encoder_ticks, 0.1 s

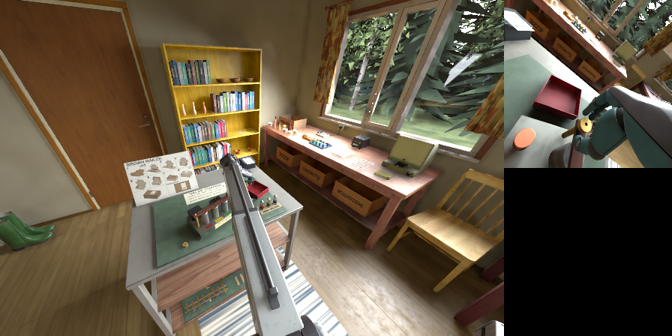R joints 23 96 262 -36 -87 77, 722 -404 165, 0 0 -100, -19 -98 0, 38, tips 16 20 123, 23 73 123, 6 73 122, -9 31 79, -18 32 70. Torso joints 588. Base. Camera 24 114 797, 67 -54 -51, -63 -78 0
2312,3135,262,1637,1058,2920,38,16,20,123,23,73,123,6,73,122,-9,31,79,-18,32,70,588,0,0,2048

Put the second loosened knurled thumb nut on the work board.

2311,3135,261,1637,1054,2921,31,15,25,122,23,66,123,6,71,123,-9,31,77,-18,32,71,588,0,0,2048
